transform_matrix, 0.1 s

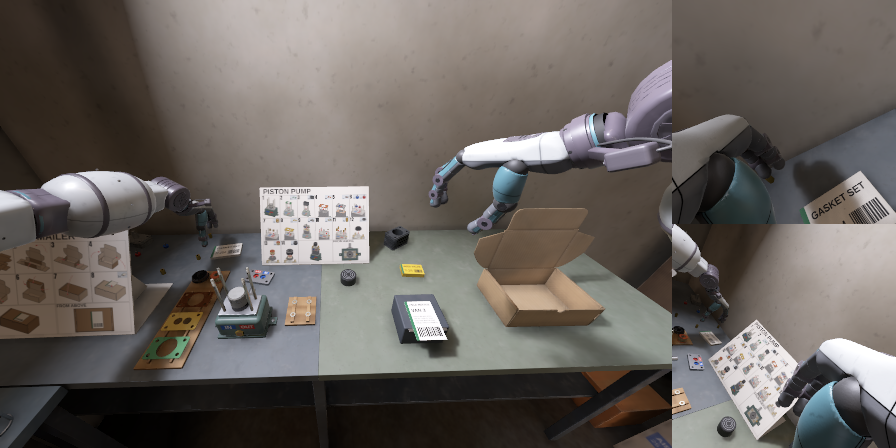R 580 -225 414, 20 15 -97, 80 55 25, 59, tips 21 18 153, 30 98 155, 6 98 154. L 949 501 105, -1 1 -100, -98 -19 1, 105, tips 21 5 153, 30 -121 155, 6 -121 154. Base. Head 0 33. Camera 215 0 622, 84 0 -54, 0 -100 0
right matrix: -0.570 0.796 0.204 0.580 0.822 0.550 0.148 -0.225 0.006 0.252 -0.968 0.414; gripper: 0.059; thumb: 0.021 0.018 0.153; index: 0.030 0.098 0.155; middle: 0.006 0.098 0.154
left matrix: 0.186 -0.982 -0.008 0.949 -0.982 -0.186 0.007 0.501 -0.008 0.006 -1.000 0.105; gripper: 0.105; thumb: 0.021 0.005 0.153; index: 0.030 -0.121 0.155; middle: 0.006 -0.121 0.154
base: 0.000 0.000 0.000
head: -0.001 0.575

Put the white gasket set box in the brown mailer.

right thumb: 0.022 0.018 0.153
left matrix: 0.195 -0.981 0.002 0.952 -0.981 -0.195 0.007 0.478 -0.007 -0.003 -1.000 0.083; index: 0.030 -0.120 0.155
